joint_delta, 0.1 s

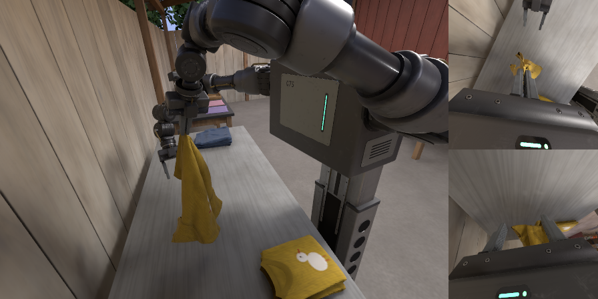R joints 84 62 -105 92 -53 27 32, 492 -359 180, -2 56 -83, -100 -4 0, 71. L joints 119 -4 -91 95 -65 15 109, 461 -135 456, 16 -35 -92, -99 -6 -15, 4. Torso joints 849. Base. Camera 559 466 680, -31 -84 -45, -92 38 -9

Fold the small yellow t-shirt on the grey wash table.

R500504500502500500499500 L501498501500499500502502 B497500466
